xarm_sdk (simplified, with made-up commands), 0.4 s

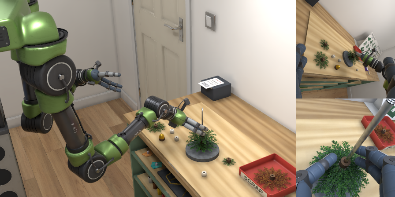R 651 -105 118, 74 -41 -54, -25 -91 34, 28, tips 0 -23 146, 12 22 146, -12 23 147. L 448 288 222, 81 -54 -22, -19 -60 77, 126, tips 0 75 145, 12 -74 147, -12 -74 147. Base. Camera -57 -1266 1005, 34 81 -48, 91 -41 -6
right.set_servo_cartesian([650.6, -105.2, 118.2, 147.7, -50.0, 10.7])
right.set_gripper_position(191)
right.move_thumb(0.0, -23.1, 145.6)
right.move_index(11.5, 22.1, 146.4)
right.move_middle(-11.5, 22.6, 147.1)
left.set_servo_cartesian([447.6, 288.4, 222.2, 105.9, -36.4, 47.0])
left.set_gripper_position(850)
left.move_thumb(0.0, 75.2, 145.4)
left.move_index(11.5, -74.1, 146.5)
left.move_middle(-11.5, -74.1, 146.5)
base.move(0.0, 0.0, 0.0)

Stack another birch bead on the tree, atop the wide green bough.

right.set_servo_cartesian([651.0, -105.6, 202.9, 147.7, -50.1, 10.7])
right.set_gripper_position(199)
right.move_thumb(0.0, -23.8, 145.6)
right.move_index(11.5, 22.5, 146.4)
right.move_middle(-11.5, 21.9, 147.1)
left.set_servo_cartesian([447.6, 288.4, 222.3, 105.9, -36.4, 47.0])
base.move(0.1, 0.0, 0.0)
